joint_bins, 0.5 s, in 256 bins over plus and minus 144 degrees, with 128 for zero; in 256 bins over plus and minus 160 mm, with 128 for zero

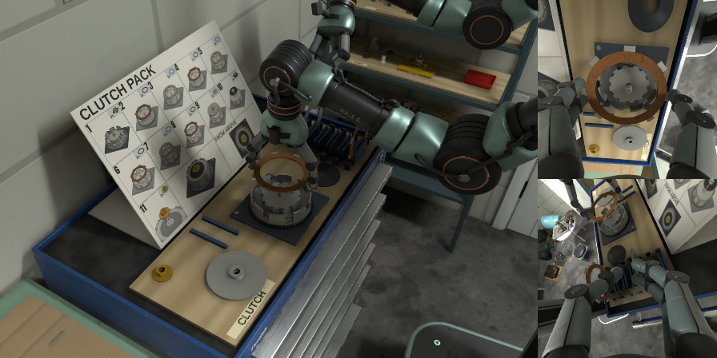R joints 34 3 71 50 -102 38, 588 -90 173, -2 73 -69, 89 -31 -35, 12, tips 0 -15 145, 12 14 147, -12 14 146. L joints 29 -5 79 -1 -107 -4, 571 184 107, 3 -7 -100, -99 11 -3, 112, tips 0 66 146, 12 -65 147, -12 -62 147. Torso joints 943. Base. Camera 302 886 757, 29 -69 -67, -92 -40 1

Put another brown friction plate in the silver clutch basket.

123 130 130 127 135 107 24 128 128 128 128 128 128 128 128 128 128 128 124 126 131 128 197 128 128 128 128 128 128 128 128 128 128 128 128 128
